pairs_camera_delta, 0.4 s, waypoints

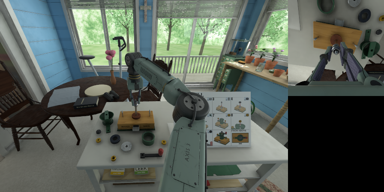R -50 31 687, 0 87 50, -98 10 -18, 24. Base. Camera 551, 0 -87 -50

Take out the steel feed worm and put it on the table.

position x=-8 y=-49 z=-41 rotation rx=+0.3 ry=+0.1 rz=+0.2 grip=-24 | base forward=+0 left=+0 turn_left=+0.0
